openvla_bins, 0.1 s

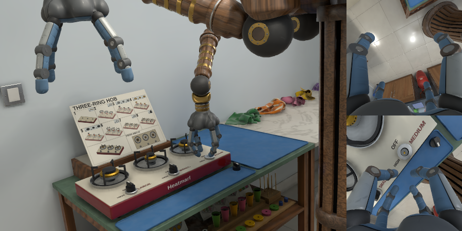R 138 150 1472, 10 96 25, 51 17 -85, 53, tips 0 -37 179, 36 0 179, 0 36 179, -36 0 179. L -183 -85 719, 10 96 25, 51 -27 82, 195, tips 0 110 179, 110 0 179, 0 -110 179, -110 0 179. Base. Camera 661, -10 -96 -25

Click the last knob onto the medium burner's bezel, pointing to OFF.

145 128 136 129 140 132 69 128 128 128 128 128 128 128 128 128 128 128 128 128 128 128 128 128 128 255 128 128 128 128 128 128 128 128 128 128 128 128 128 128 128
